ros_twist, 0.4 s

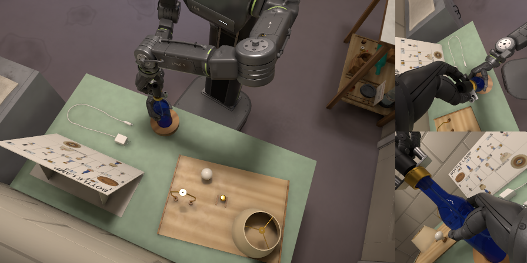R 435 -2 133, 24 97 -3, 97 -24 0, 46, tips 13 8 105, 18 67 105, 3 66 106, -10 68 102, -23 77 91. L 431 -20 294, -23 38 -90, -48 75 44, 27, tips 13 -21 104, 20 -59 105, 5 -62 105, -8 -34 49, -18 -33 44. Base. Camera 789 371 1126, -33 -20 -92, -56 83 2

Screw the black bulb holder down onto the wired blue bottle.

right_twist: {linear: {x: 0.000, y: 0.000, z: 0.000}, angular: {x: 0.00, y: 0.00, z: 0.00}}
right_gripper: {position: 0.032}
right_thumb: {thumb_x: 0.000, thumb_y: 0.000, thumb_z: 0.000}
right_index: {index_x: 0.000, index_y: 0.000, index_z: 0.000}
right_middle: {middle_x: 0.000, middle_y: 0.000, middle_z: 0.000}
right_ring: {ring_x: 0.000, ring_y: 0.000, ring_z: 0.000}
right_little: {little_x: 0.000, little_y: 0.000, little_z: 0.000}
left_twist: {linear: {x: -0.003, y: 0.000, z: 0.000}, angular: {x: -0.01, y: 0.05, z: -2.13}}
left_gripper: {position: 0.013}
left_thumb: {thumb_x: 0.001, thumb_y: -0.002, thumb_z: -0.002}
left_index: {index_x: 0.000, index_y: 0.000, index_z: 0.000}
left_middle: {middle_x: 0.000, middle_y: 0.000, middle_z: 0.000}
left_ring: {ring_x: 0.000, ring_y: 0.000, ring_z: 0.000}
left_little: {little_x: -0.001, little_y: -0.002, little_z: -0.002}
cmd_vel: {linear: {x: 0.000, y: 0.000}, angular: {z: 0.000}}
